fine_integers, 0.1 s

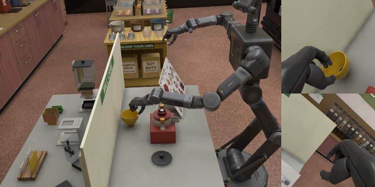R 468 -385 361, 50 5 -87, 86 7 50, 22, tips 15 21 124, 15 73 125, 7 43 74, -10 40 66, -22 39 60. L 682 167 131, 25 -15 -96, -82 49 -29, 27, tips 15 -26 124, 23 -67 126, 6 -68 125, -10 -40 66, -22 -39 60. Base. Camera 538 1673 1133, 6 -86 -50, -100 -3 -7
46754,-38482,36089,18548,20148,5451,2192,1490,2098,12434,1515,7275,12516,652,4304,7445,-991,4025,6614,-2169,3909,5978,68178,16731,13059,-14715,25813,-3785,2680,1528,-2572,12424,2326,-6732,12588,645,-6772,12543,-992,-4035,6624,-2168,-3937,5974,0,0,0

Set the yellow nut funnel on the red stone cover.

46762,-38488,36078,18544,20141,5457,2206,1506,2117,12433,1510,7280,12513,649,4305,7455,-999,4011,6541,-2149,3910,5990,68299,16761,11835,-14704,25804,-3837,2722,1539,-2538,12430,2344,-6696,12506,643,-6714,12469,-993,-4036,6629,-2127,-3959,5934,5,-2,0
